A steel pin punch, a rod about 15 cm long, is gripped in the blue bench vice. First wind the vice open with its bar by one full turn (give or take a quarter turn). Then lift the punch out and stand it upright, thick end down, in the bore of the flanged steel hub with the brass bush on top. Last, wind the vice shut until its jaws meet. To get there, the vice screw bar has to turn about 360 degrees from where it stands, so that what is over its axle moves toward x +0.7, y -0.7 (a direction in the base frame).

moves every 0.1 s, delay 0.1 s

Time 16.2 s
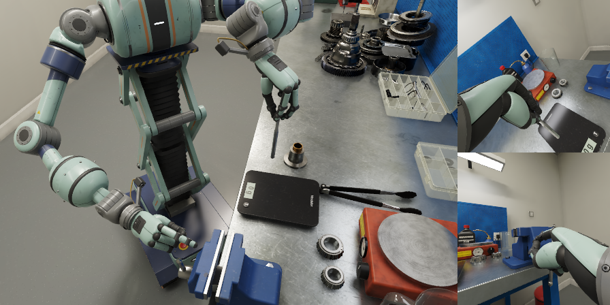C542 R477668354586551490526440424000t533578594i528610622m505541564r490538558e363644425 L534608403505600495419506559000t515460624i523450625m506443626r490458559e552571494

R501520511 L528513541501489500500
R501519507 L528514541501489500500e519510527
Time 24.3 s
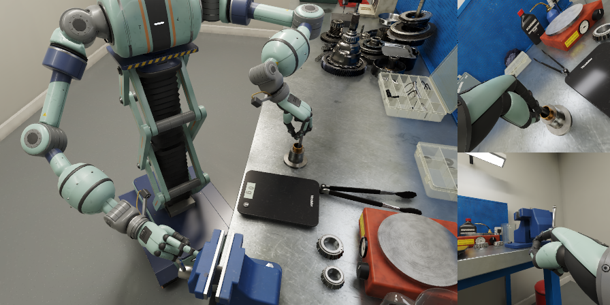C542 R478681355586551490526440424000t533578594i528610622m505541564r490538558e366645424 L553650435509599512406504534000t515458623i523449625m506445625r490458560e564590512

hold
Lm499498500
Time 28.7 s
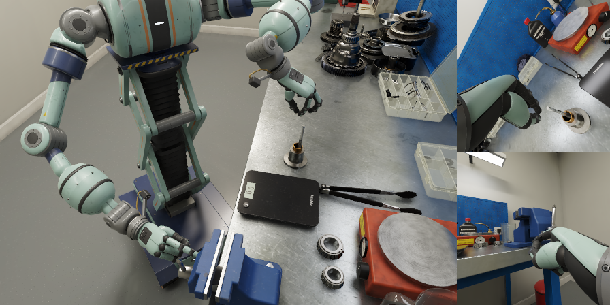C542 R477684354585551490526440424000t533578594i528610622m505541564r490538558e367644423 L552628437514595526406504534015t515466624i524441626m506431626r490459564e559567507

R494519477 L494487515t500515500i500485499m501495499e498485504
R491516469 L494485518t500513500i500487500m500490500e497483505
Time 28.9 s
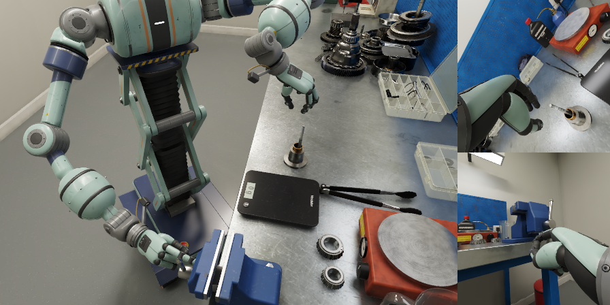C542 R476688349586550490526440424000t533578594i528610622m505541564r490538558e373642420 L551625439514595526406505534030t515476624i524431626m506430626r490460566e559564509

R490505467 L494484519t500511500i500488500m500490500e497483506
R489494466 L493484518e496483505
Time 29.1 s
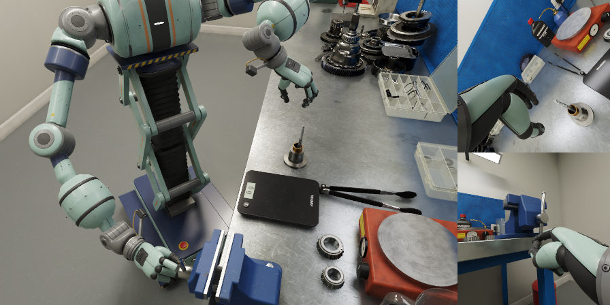C542 R475690342586550490527440425000t533578594i531606623m505541564r490538558e379639417 L550622443514596526406505534045t515483624i524423626m506423625r490460566e559559512

R490481466i498503499 L493484517e496483505
R491468469i497504498 L492483518e496485506
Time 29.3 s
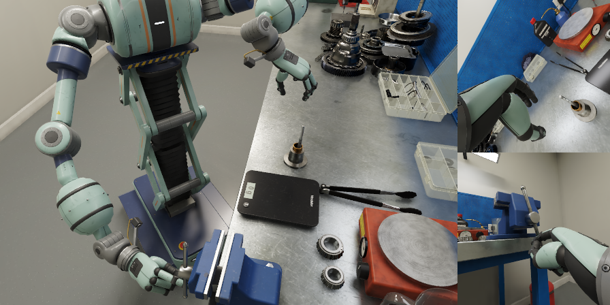C542 R473688335586551490527440425000t533578594i530603624m505541564r490538558e385636414 L549619447514596526406504534051t515486624i524420626m506420626r490460566e558555515

R493459478i497509497 L493484517e497490505
R497456492i498513495 L495490513e498494502
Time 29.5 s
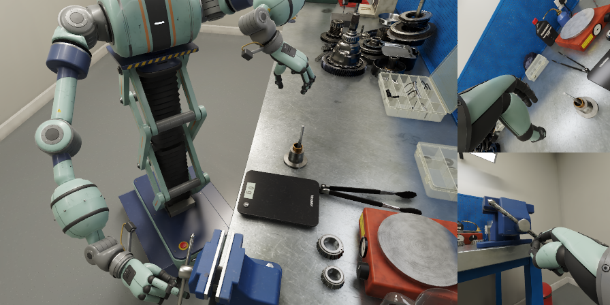C542 R472681329585551490527440425000t533578594i528600625m505541564r490538558e384631411 L548616450514595526406504534052t515486624i524420626m506420626r490460566e558551518

R500456503i499514495 L496493508e497496497
R505458517i502513495 L497496505
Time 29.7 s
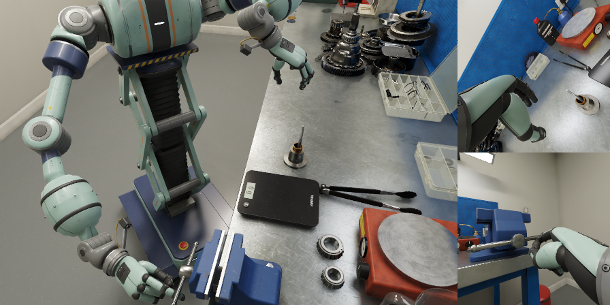C542 R471673328585551490527440424000t533578594i525605623m505541564r490538558e377627410 L547614452514596526406504534052t515487624i524420626m506420626r490460566e558549519

R509463529i502510496
R512474541i503509496
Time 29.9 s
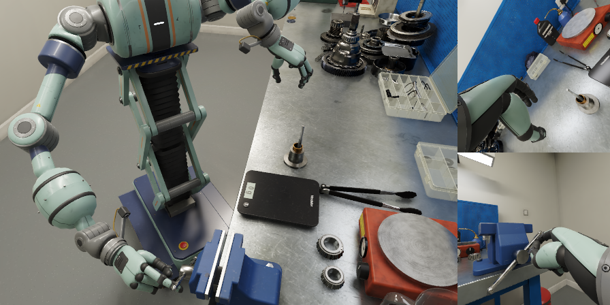C542 R473666333585551490526441424000t533578594i523611621m505541564r490538558e369627411 L547614452514595526406504534052t515487624i524420626m506420626r490460566e558549519

R515485550i504506497
R515501552i506503499
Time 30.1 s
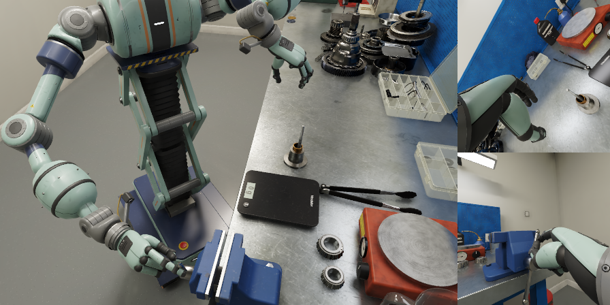C542 R475663341585551489526441423000t533578594i522618617m505541564r490538558e364633416 L547614452514595527406504534052t515487624i524420626m506420626r490460566e558549519

R513516547i508500500
R510532537i507497502 L500499502
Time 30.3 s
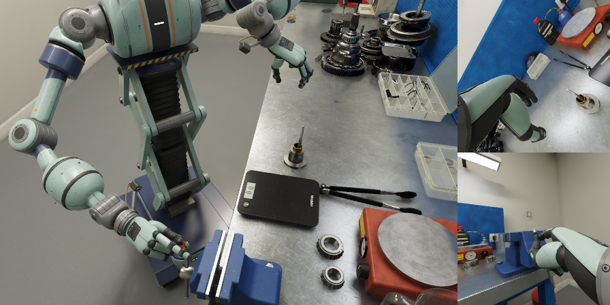C542 R477665350586551489525441423000t533578594i525623615m505541564r490538558e364642423 L547614452514595526406504534052t515487624i524420626m506420626r490460566e558549519

R507543526i507494503
R503549509i505490505
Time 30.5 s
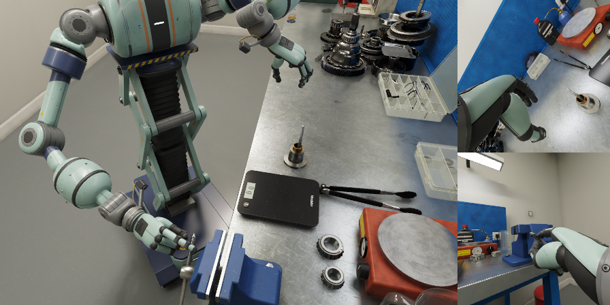C542 R478673354586550489525440424000t533578594i532626613m505541564r490538558e366646426 L547614452514595526406504534052t515487624i524420626m506420626r490460566e558549519

R499549493i502487507
R495538479i499485508
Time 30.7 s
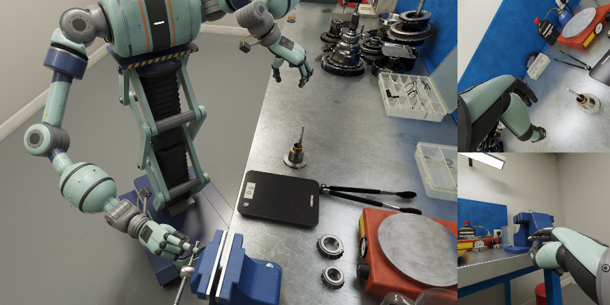C542 R479683353586549489525439425000t533578594i538622615m505541564r490538558e370645423 L547614453514596526406504534052t515487624i524420626m506420626r490460566e558549519

R492527471i496487507
R490515468i493489505
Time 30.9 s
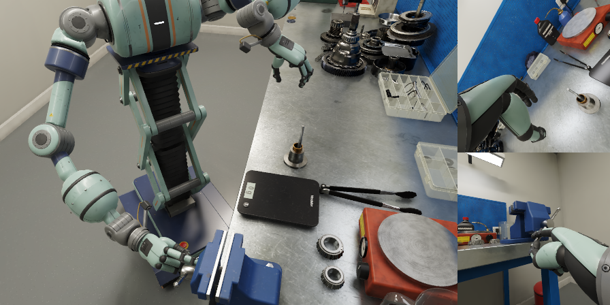C542 R477689346586549489526439425000t533578594i539614619m505541564r490538558e377642419 L547614452514595526406504534052t515487624i524420626m506420626r490460566e558549519

R490502469i491490505
R490492470i491492504
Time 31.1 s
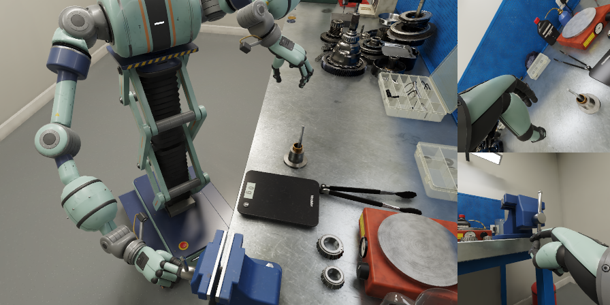C542 R476690339586550489526439425000t533578594i536605622m505541564r490538558e383639416 L547614452514595526406504534052t515487624i524420626m506420626r490460566e558549519

R491479472i492496502
R492465475i494500500
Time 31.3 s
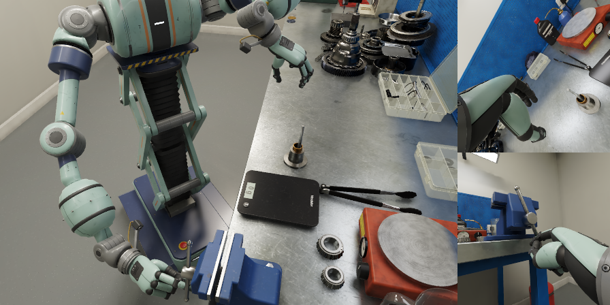C542 R474687333586550490527439425000t533578594i531597626m505541564r490538558e387636414 L547614452514595526406504534052t515487624i524420626m506420626r490460566e558549519

R494459483i496505499
R497457494i496510497
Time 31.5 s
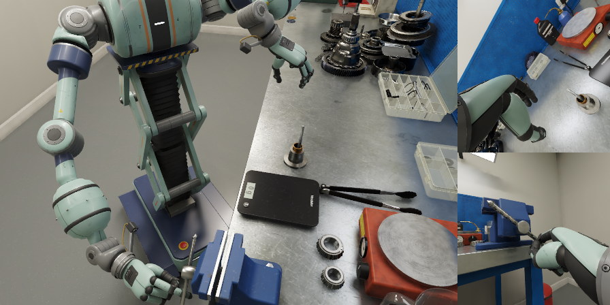C542 R473680328585551490527440425000t533578594i527592626m505541564r490538558e385631411 L547614452514595526406504534052t515487624i524420626m506420626r490460566e558549519

R500458505i498514497
R503462517i500514496
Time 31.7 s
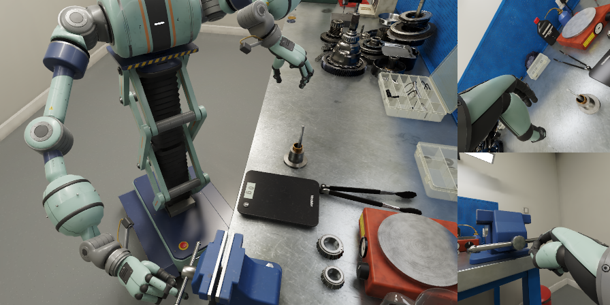C542 R473672328585551490527441424000t533578594i523595625m505541564r490538558e378628410 L547614452514595527406504534052t515487624i524420626m506420626r490460566e558549519

R508466529i501514496
R513473540i504513496
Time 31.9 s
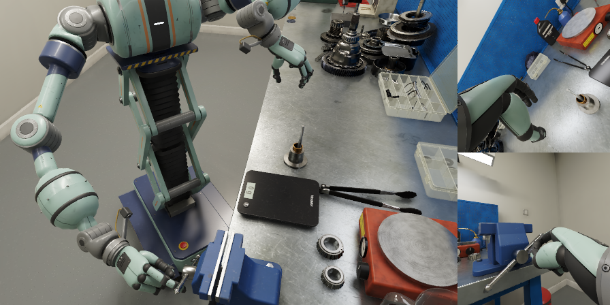C542 R474666332585552490526441423000t533578594i520602624m505541564r490538558e371628411 L547614452514595527406504534052t515487624i524420626m506420626r490460566e558549519

R515484549i506510497
R515499552i509509497
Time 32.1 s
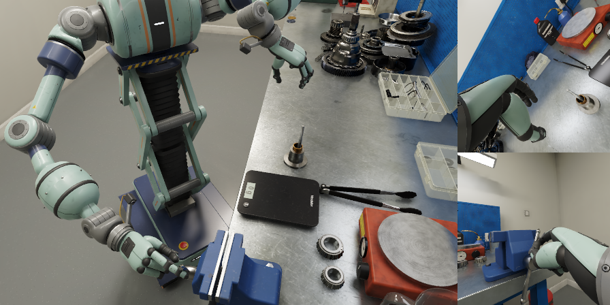C542 R476663340585551489526441423000t533578594i519612620m505541564r490538558e366634416 L547614452514595527406504534052t515487624i524420626m506420626r490460566e558549519

R513516550i510504499
R511531539i510500500
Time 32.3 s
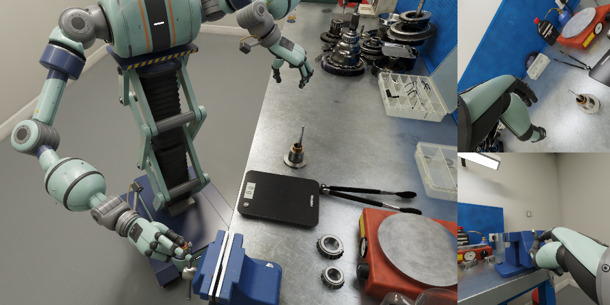C542 R478665349585551489525441423000t533578594i524621616m505541564r490538558e365642423 L547614452514595526406504534052t515487624i524420626m506420626r490460566e558549519

R508543526
R504548509i506493503
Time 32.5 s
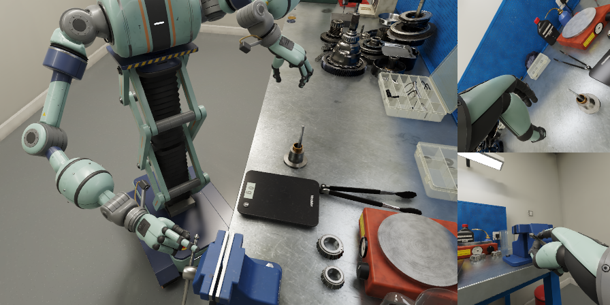C542 R480673354586550489525440424000t533578594i531624614m505541564r490538558e367647426 L547614452514595526406504534052t515487624i524420626m506420626r490460566e558549519

R499548493i502491505
R494539480i499488506
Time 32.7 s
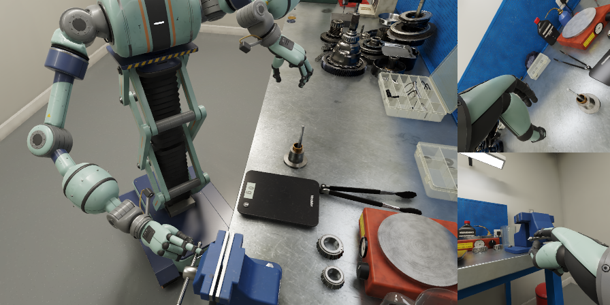C542 R480683352586549489525439425000t533578594i538622614m505541564r490538558e372646424 L547614452514595526406504534052t515487624i524420626m506420626r490460566e558549519

R491525472i496488506
R490515469i493489505
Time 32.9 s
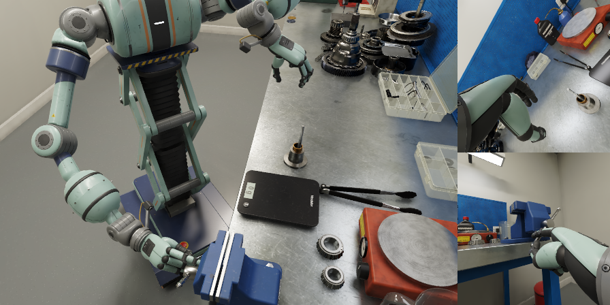C542 R479688346586549489526439425000t533578594i539615618m505541564r490538558e378643420 L547614452514596526406504534052t515487624i524420626m506420626r490460566e558549519

R490504471i492491504
R491494474i491494503
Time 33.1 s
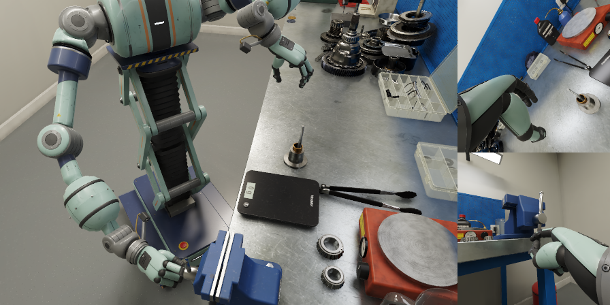C542 R477690340586550489526439425000t533578594i536607621m505541564r490538558e384640417 L547614452514595526406504534052t515487624i524420626m506420626r490460566e558549519

R492487476i492495502
R492480479i494499501
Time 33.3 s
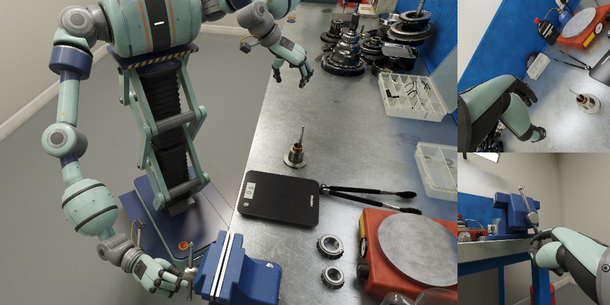C542 R476688334586550490527439425000t533578594i531601624m505541564r490538558e389637415 L547614452514595526406504534052t515487624i524420626m506420626r490460566e558549519

R493473483i494500500
R494472488i495505499
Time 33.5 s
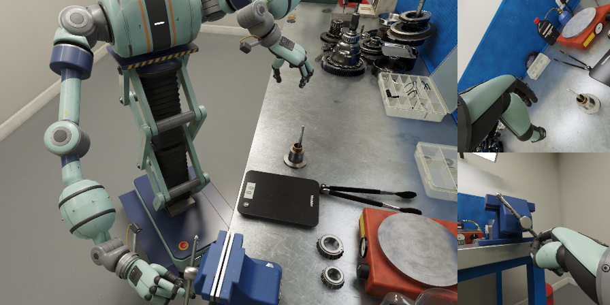C542 R475684329586551490527440425000t533578594i528596625m505541564r490538558e390634413 L547614452514595526406504534052t515487624i524420626m506420626r490460566e558549519

R496475494i496508498e510485492
R498478500i499510498
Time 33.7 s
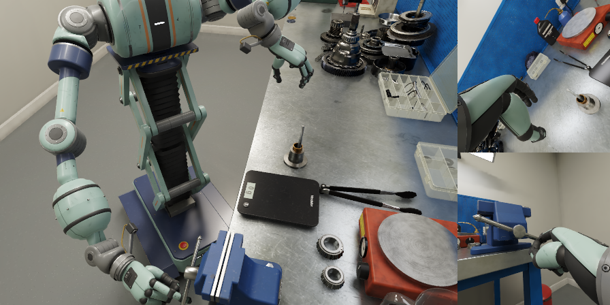C542 R474680327586551490527440424000t533578594i524598625m505541564r490538558e388631411 L547614452514595526406504534052t515487624i524420626m506420626r490460566e558549519

R499482503i500510497
R500488505i502511497
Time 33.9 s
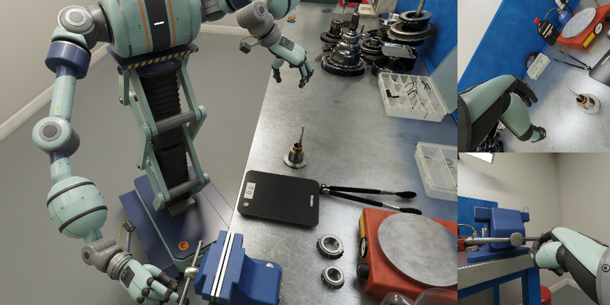C542 R474677326585551490527440424000t533578594i523600624m505541564r490538558e385629410 L547614452514595526406504534052t515487624i524420626m506420626r490460566e558549519

R501494506i503513496
R501501507i505516495
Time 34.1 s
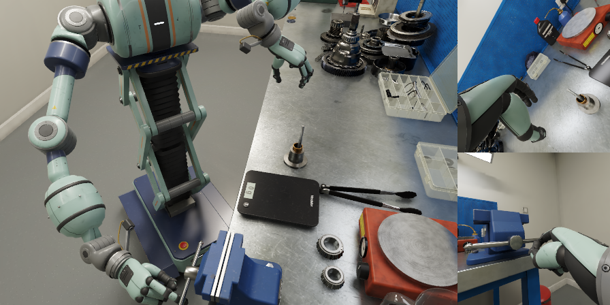C542 R474676326585551490526441424000t533578594i522600624m505541564r490538558e385629410 L547614452514595526406504534052t515487624i524420626m506420626r490460566e558549519

R502508508i506515495
R502510509i506514495
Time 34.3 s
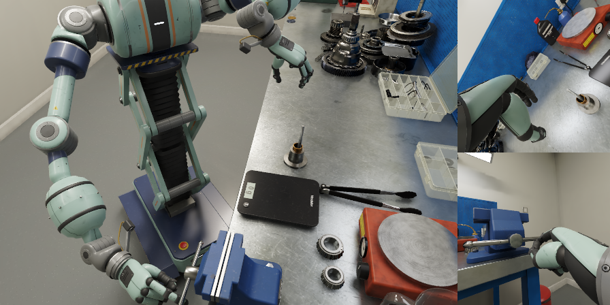C542 R474679326586551490526440424000t533578594i525610622m505541564r490538558e387630410 L547614452514595526406504534052t515487624i524420626m506420626r490460566e558549519

Ri504509496
R500500508i504504498
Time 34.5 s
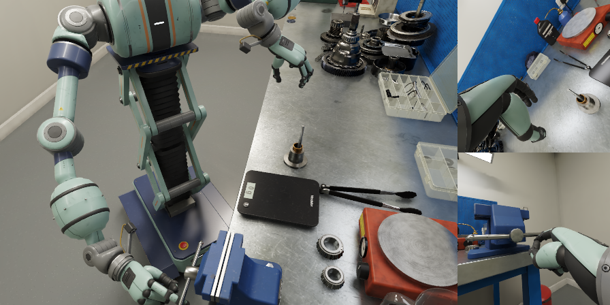C542 R475680327586550490526440424000t533578594i528617619m505541564r490538558e389631411 L547614452514595526406504534052t515487624i524420626m506420626r490460566e558549519

Ri503501499
Ri503500499
